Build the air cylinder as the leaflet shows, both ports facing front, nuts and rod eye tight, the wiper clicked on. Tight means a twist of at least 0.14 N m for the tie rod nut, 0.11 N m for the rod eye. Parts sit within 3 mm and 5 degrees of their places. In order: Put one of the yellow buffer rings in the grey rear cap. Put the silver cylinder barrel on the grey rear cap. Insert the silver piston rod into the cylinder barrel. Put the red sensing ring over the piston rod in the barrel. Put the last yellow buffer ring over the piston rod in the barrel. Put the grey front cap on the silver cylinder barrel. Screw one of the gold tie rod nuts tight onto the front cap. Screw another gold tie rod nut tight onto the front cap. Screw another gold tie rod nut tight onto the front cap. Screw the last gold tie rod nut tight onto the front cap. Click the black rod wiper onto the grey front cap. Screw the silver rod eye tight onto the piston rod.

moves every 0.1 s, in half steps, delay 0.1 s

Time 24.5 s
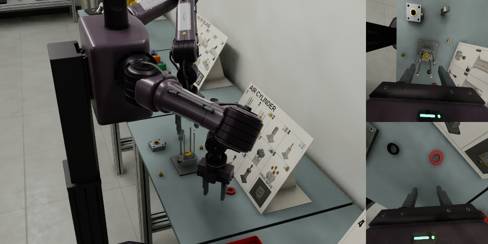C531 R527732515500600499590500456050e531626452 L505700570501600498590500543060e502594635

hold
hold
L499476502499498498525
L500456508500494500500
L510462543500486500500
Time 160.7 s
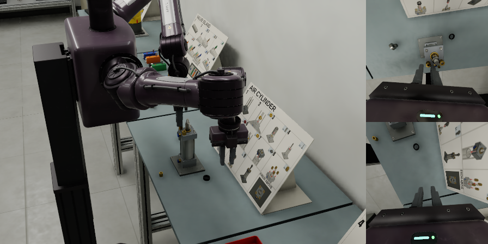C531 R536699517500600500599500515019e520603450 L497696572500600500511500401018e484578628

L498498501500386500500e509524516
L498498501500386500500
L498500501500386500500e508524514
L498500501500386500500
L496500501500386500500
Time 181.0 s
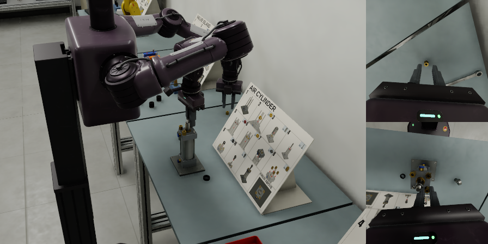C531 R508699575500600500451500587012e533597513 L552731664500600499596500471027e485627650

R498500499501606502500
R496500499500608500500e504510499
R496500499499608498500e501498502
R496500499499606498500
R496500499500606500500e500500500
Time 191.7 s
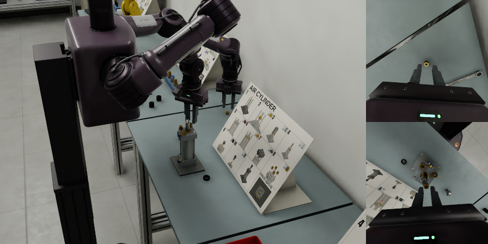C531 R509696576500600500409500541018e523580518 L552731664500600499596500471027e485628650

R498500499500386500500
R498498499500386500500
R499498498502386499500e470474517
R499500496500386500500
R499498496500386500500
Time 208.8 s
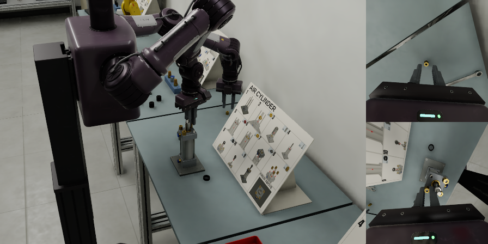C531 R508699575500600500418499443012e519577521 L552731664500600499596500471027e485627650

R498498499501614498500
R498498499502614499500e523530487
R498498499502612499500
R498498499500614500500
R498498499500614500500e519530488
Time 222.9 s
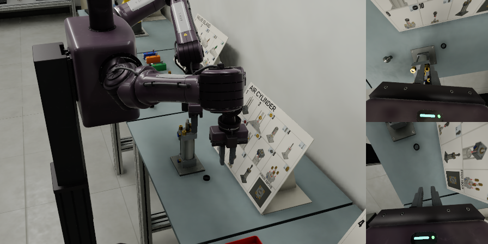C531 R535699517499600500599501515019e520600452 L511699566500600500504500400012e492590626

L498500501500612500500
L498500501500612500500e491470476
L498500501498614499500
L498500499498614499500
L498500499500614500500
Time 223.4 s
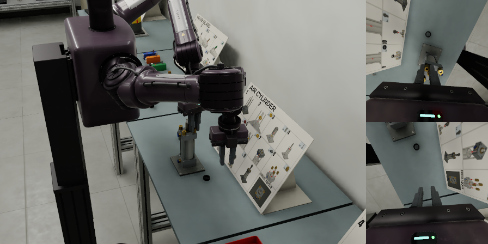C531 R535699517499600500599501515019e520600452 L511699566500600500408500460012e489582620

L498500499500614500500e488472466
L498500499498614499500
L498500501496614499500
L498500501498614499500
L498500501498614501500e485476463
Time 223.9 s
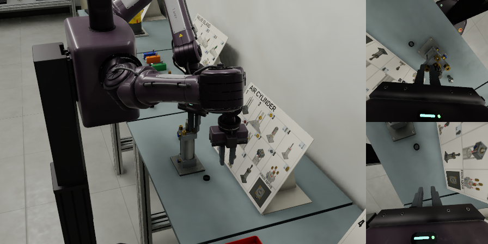C531 R535699517499600500599501515019e520600452 L511699566500600500422500563012e486574612

L498500501500604500500
L498500501496568499500
L498500501496526499500
hold
hold
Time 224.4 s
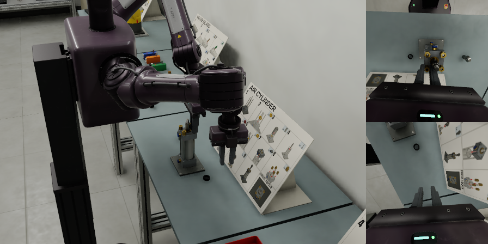C531 R535699517499600500599501515019e521600452 L511699566499600500474500596012e483570605

L498500501499498498514
L498500501499498498506
hold
hold
hold
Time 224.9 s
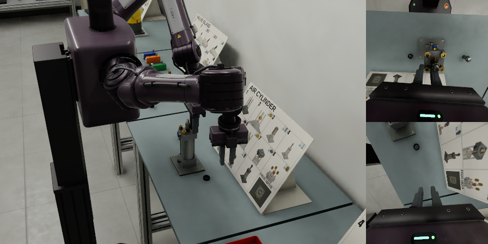C531 R535699517499600500599501515019e520600452 L511699566500600500473500596016e483570605

hold
L496496501
L498486501
L502478501500496500500
L504482499500480500500
L505494496500456500500
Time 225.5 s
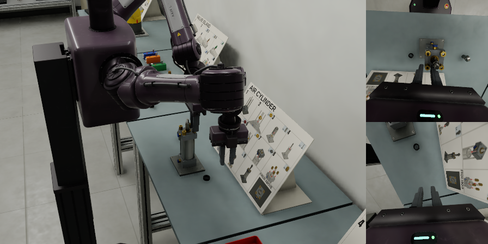C531 R535699517499600500599501515019e520600452 L511697566500600500472500596018e481568606

L504500499500424500500
L501500502500398500500
L498498501500388500500
L496498501500386500500e516526527
L496500501500386500500
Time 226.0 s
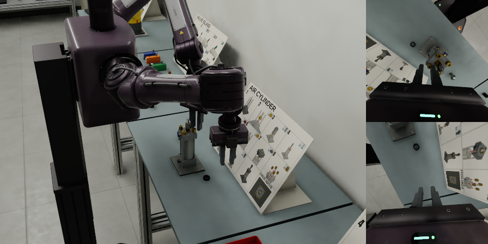C531 R536699517499600500599501515019e520600452 L513696565500600500413500549018e485573613

L496500501500386500500
L498498501500386500500
L498498501502386499500e513526523
L496500501502386499500
L496500501499386498500
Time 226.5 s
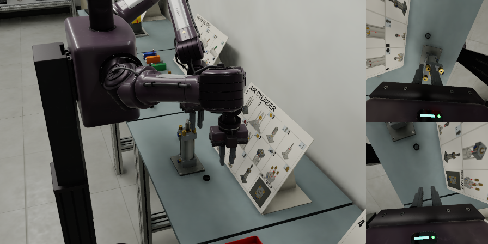C531 R536699517499600500599501515019e520600452 L513696565499600500416499445018e489581621

L498498501499386498500e510528520
L499498502500386500500
L496500501500386500500
L496500501500386500500e510530512
L498500501500386500500
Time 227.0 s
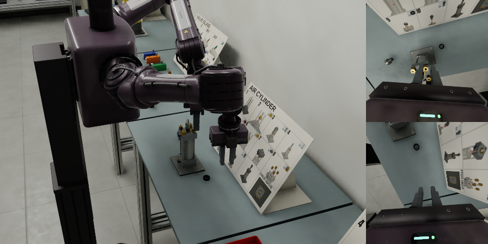C531 R535699517499600500599501515019e520600452 L512696565500600500511500401018e491590627

L496498501500388500500
L496498501500388500500e507528510
L498500501500386500500
L498500501500386500500
L496500501500386500500e502506499
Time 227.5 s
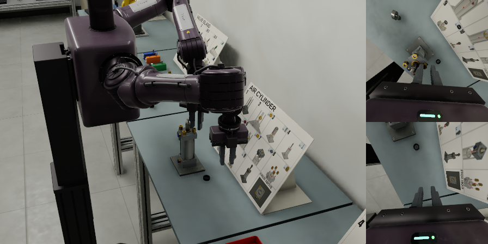C531 R535699517499600500599501515019e520600452 L513696565500600500589500454018e493597630

L496498501500386500500e499496498
L496498501500390500500e499500498
L491500505500412500500e498494501
L488500508500438500500e497496505
L491508505500466500500
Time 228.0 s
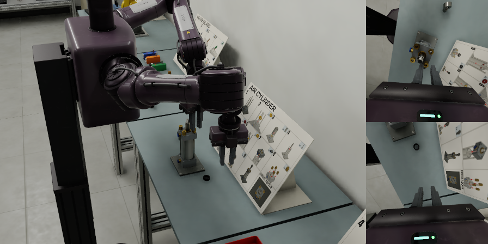C531 R535699517499600500599501515019e520600452 L512696565500600500580500560018e493598631

L494514502500490500482
L496510501
hold
hold
L499500502500508500500
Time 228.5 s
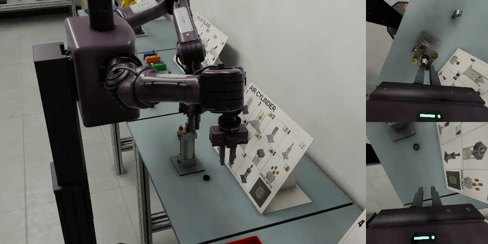C531 R536699517499600500599501515019e520600452 L511699566500600500570500572012e494599631

L499500502500548500500
L499500502500592500500
L499500502500610500500e494470487
L499500502500612500500
L499500502500614500500
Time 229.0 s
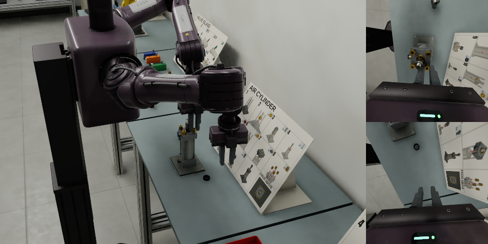C531 R535699517499600500599501515019e520600452 L511699566500600500598500521012e493595629

L499500502500614500500e494470485
L499500502496614499500
L499500502498614499500e491468482
L499500502499614498500
L499500502499614498500
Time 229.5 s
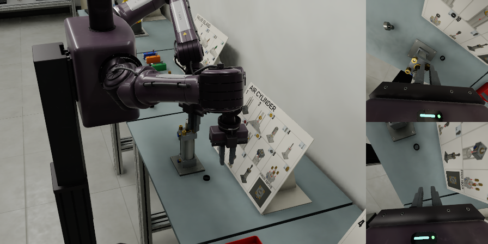C531 R535699517499600500599501515019e520600452 L511699566499600500572500431012e491587625

L501498502496618499500e488472487
L500498500498614499500
L500498500499614498500e488470472
L500498500500614500500
L500498500500612500500
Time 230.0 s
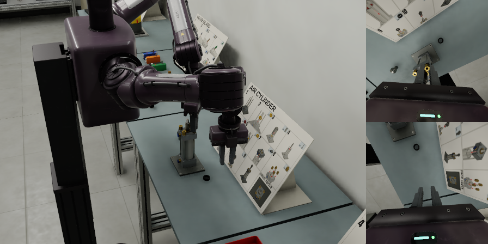C531 R535699517499600500599501515019e520600452 L511699566500600500472500404012e488579618

L500498500498612499500e485472469
L500498500498614499500
L500498500499614498500
L498498501499614498500e495492483
L498498501499614498500e498498494
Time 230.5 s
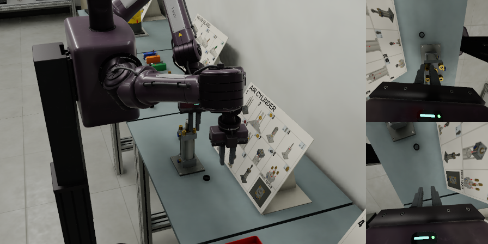C531 R535699517499600500599501515019e520600452 L511699566500600500400500491012e484572609

L499498502496616501500e499500502
L499498502498614501500e504504505
L501500502499612498500
L501500502500604500500
L501498502496570499500
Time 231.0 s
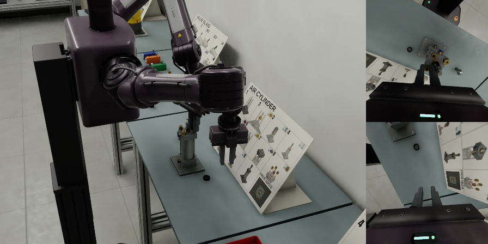C531 R535699517499600500599501515019e521600452 L511699566499600500437499578012e484571607

hold
hold
hold
L501498502499500498515
L501498502499500498506
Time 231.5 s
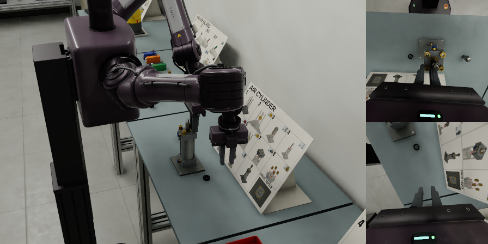C531 R535699517499600500599501515019e521600452 L511699566499600500473500596012e482569606

hold
hold
hold
L498490499
L499482498500496500500
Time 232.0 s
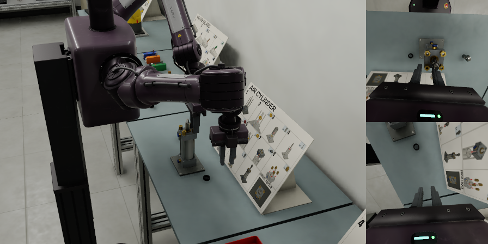C531 R536700517499600500599501515019e521600452 L511699566500600500474500596019e482569606

L501486498500478500500
L505496496500454500500
L504500499500424500500
L501500502500398500500
L496500501500388500500
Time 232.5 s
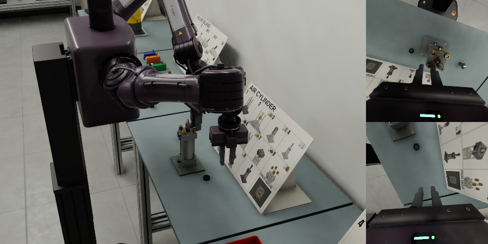C531 R535699517499600500599501515019e520600452 L513696565500600500442500581018e483570609

L496498501500386500500
L496498501500386500500
L496500501500386500500e515528523
L498500501502386499500
L498498501500386500500
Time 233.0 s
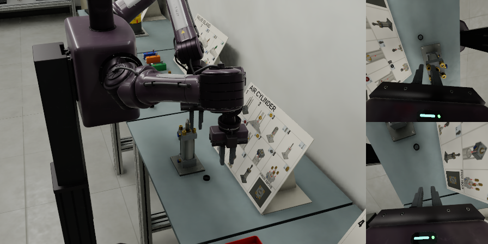C531 R535699517499600500599501515019e520600452 L512696565500600500401500486018e487578618

L496498501500386500500
L497500503500386500500e510528520
L499500502500388500500
L498498501502388499500
L496498501502386499500
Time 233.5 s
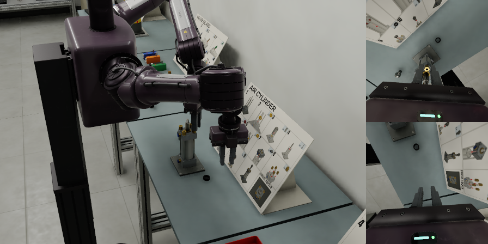C531 R535699517499600500599501515019e520600452 L513696565500600500467499405018e490586625

L496500501500386500500e508530514
L498500501500386500500
L496498501500386500500
L496498501500386500500e507528510
L496500501500386500500
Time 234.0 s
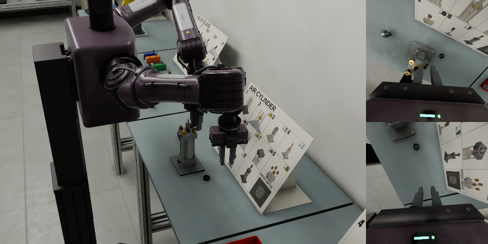C531 R535699517499600500599501515019e520600452 L513696565500600500569500428018e493595629

L498500501502386499500e507524502
L498500501502386499500e501502498
L498498501500386500500
L494498502500392500500e500496500
L491500505500412500500e498490499
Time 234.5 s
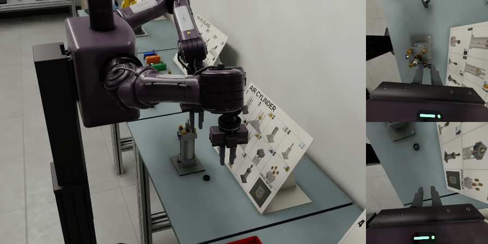C531 R536700517499600500599501515019e520600452 L513696565500600500596500529018e494599631

L487500506500438500500e498500507
L489508505500466500500
L495514504500490500482
hold
L498502501
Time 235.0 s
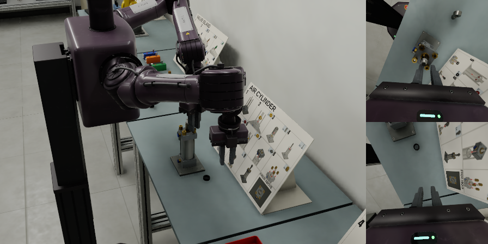C531 R535699517499600500599501515019e520600452 L511698566500600500570500572018e494600631

hold
hold
hold
L497500503500508500500
L497500503500548500500
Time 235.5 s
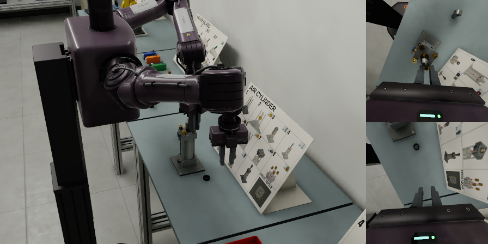C531 R535699517499600500599501515019e520600452 L511699566500600500570500571012e494600631

L497500503499590498500e495476491
L497500503499610498500
L497500503500614500500
L499500502500614500500e495470483
L499500502499614498500
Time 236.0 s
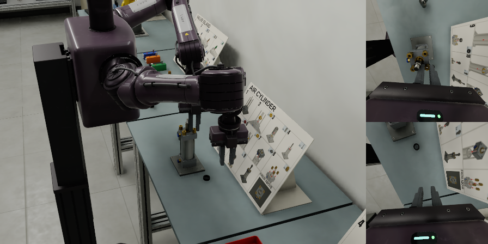C531 R535699517499600500599501515019e520600452 L511699566500600500600500500012e493595629

L499500502498614499500
L499500502499614498500e492470479
L501500502499614498500
L501500502499614498500
L501500502496618499500e488468487
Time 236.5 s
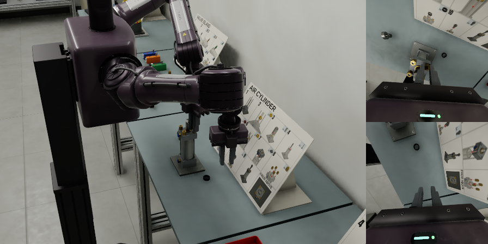C531 R535699517499600500599501515019e520600452 L511699566499600502548502412012e491586623

L501500502498616499500
L501500502499614498500
L500500500499612498500e488470472
L500500500499614498500
L500498500499614498500
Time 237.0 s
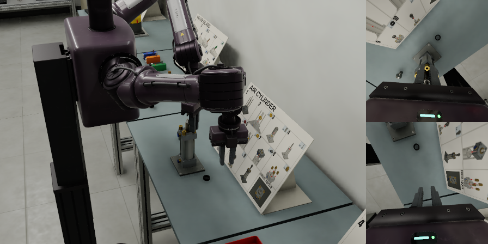C531 R535699517499600500599501515019e520600452 L511699566499600500443500418012e488578617

L500500500498612499500e484476467
L499500498498614501500
L499500498500614500500e494488479
L498498501499614498500e501498496
L499498502496616499500e500500508
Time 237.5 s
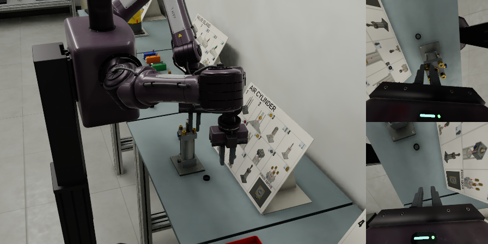C531 R535699517499600500599501515019e520600452 L511699566499600502401499512013e484572608

L499498502496614501500e501502504
L499498502498614501500e498498494
L501498502499604498500
L501498502499566498500
L501498502497524497500
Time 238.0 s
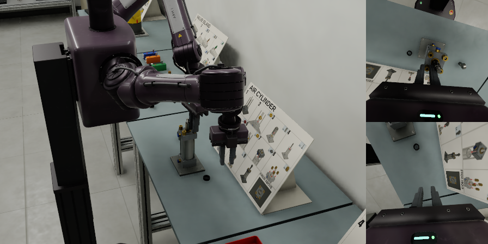C531 R536699517499600500599501515019e521600452 L511699566499600501463499593012e483570607

L501498502499504498500
hold
hold
L501498502499498498515
L501498502499498498506
hold
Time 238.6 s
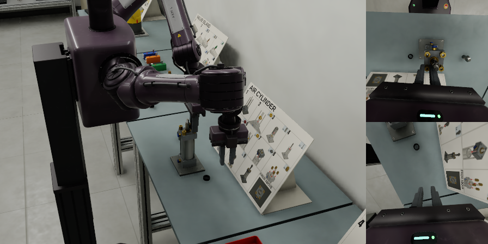C531 R535699517499600500599501515019e521600452 L511699566500600500474500596012e483570606

hold
hold
L496500499500500500500
L496498499
L498490501
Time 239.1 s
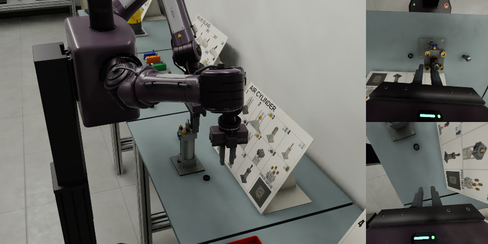C531 R535699517499600500599501515019e520600452 L511699566500600500473500596018e483570606

L500482500500496500500
L504486499500478500500
L506496498500456500500
L502500499500424500500
L500500500500398500500
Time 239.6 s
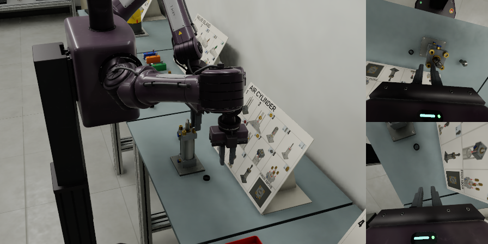C531 R535699517499600500599501515019e520600452 L512697565500600500450500587018e483570608

L498498501500388500500
L496498501500386500500
L496498501500386500500
L496500501502386499500e514526521
L498500501502386499500
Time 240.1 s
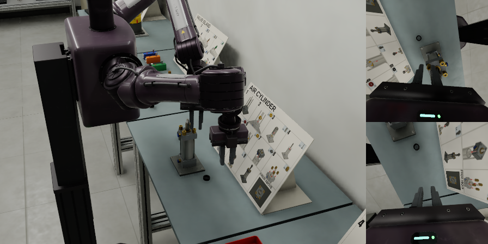C531 R535699517499600500599501515019e520600452 L512696565499600500400499497018e487577617

L498500501499386498500
L497500503499386498500
L497498503500388500500e510528520
L498498501500386500500
L498498501500386500500
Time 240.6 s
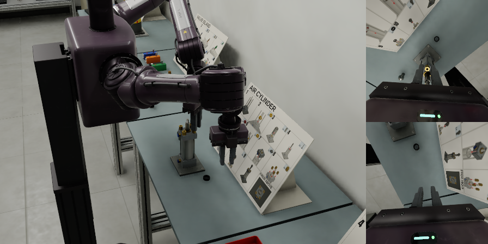C531 R536699517499600500599501515019e520600452 L513696565500600500457500410018e490585624

L496500501500386500500e510530512
L496500501500386500500
L496500501500386500500
L498500501500386500500e507528510
L499498502500386500500
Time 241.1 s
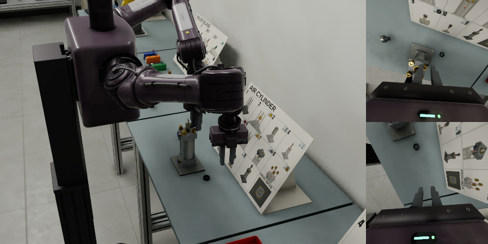C531 R535699517499600500599501515019e520600452 L512697565500600500561500421018e492594629

L496498501500386500500
L496500501501386502500e506524507
L496500501501386502500e502500493
L498498501500386500500
L496498501500390500500e499498498
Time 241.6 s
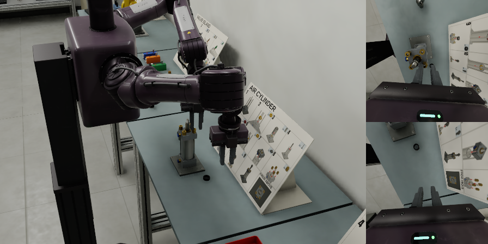C531 R536699517499600500599501515019e520600452 L513697565500600500598500518018e494599631

L491498505500412500500e498490499
L487500506500438500500e499500502
L489508505500468500500e502512506
L495514504500490500482
L499510502
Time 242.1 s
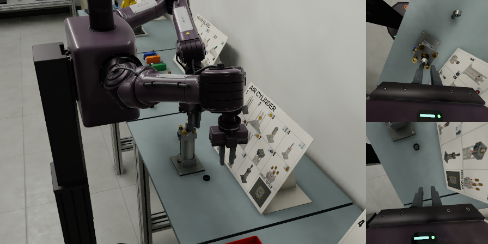C531 R535699517499600500599501515019e520600452 L511698566500600500570500571018e493599632

hold
L496500501
hold
hold
L497498503500508500500
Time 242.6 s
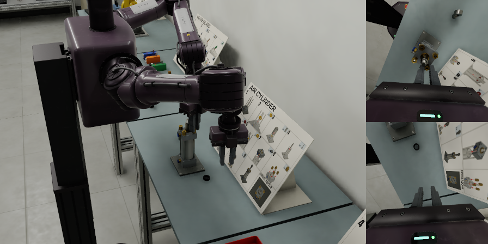C531 R535699517499600500599501515019e520600452 L511699566500600500570500572012e494601632

L497500503500548500500
L497500503500592500500e497476488
L497500503499610498500
L497500503499614498500
L499500502502616499500e496470480
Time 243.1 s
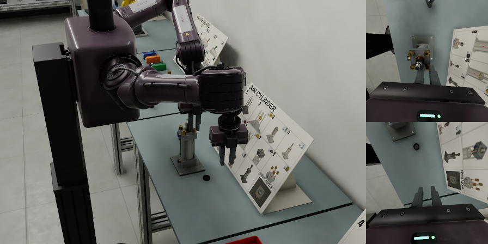C531 R535699517499600500599501515019e520600452 L511699566500600499599500512012e493596630

L499500502502616499500
L499500502498614499500e492468486
L499500502498614499500
L499500502499614498500
L501498502499614498500e491470478
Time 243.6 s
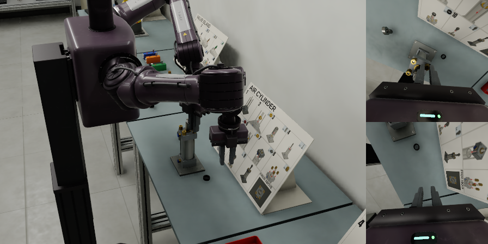C531 R535699517499600500599501515019e520600452 L511699566499600500564501423012e491588625

L501498502498618499500
L501498502498616499500
L501498502498614499500e486470475
L500498500498614499500
L500498500499614498500
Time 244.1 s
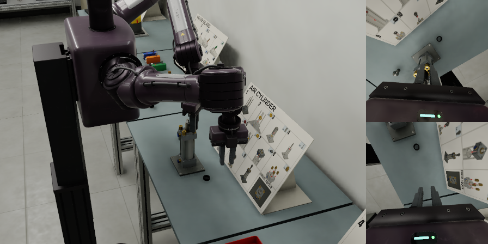C531 R535699517499600500599501515019e521600452 L511699566499600500452500413012e488580619

L500498500499614498500e487472468
L500498500499612498500
L499498498499612498500
L499498498500614500500
L498498501500616500500e494490485
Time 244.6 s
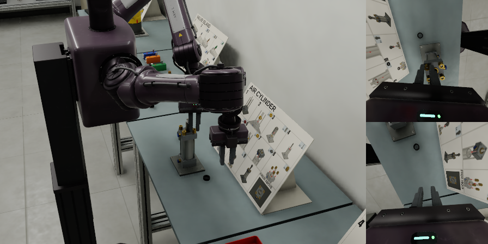C531 R535699517499600500599501515019e520600452 L511699566500600501400500502013e485573611

L499498502496616499500e501502512
L499498502496614499500e502502506
L499498502498612501500e501500498
L501498502500604500500
L501498502499568498500
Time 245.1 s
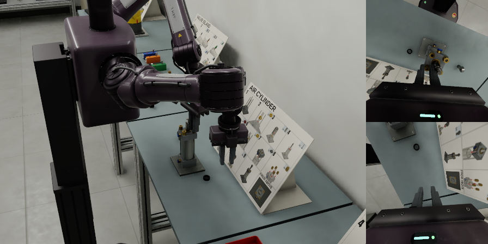C531 R535699517499600500599501515019e521600452 L511699566499600501454499589012e484571608

hold
hold
hold
L501498502499500498515
L501498502499500498506
hold
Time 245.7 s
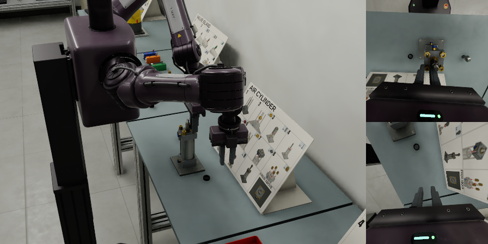C531 R535699517499600500599501515019e521600452 L511699566500600500474500597012e483570606

hold
hold
L496500501500498500500
L496498501
L498490499
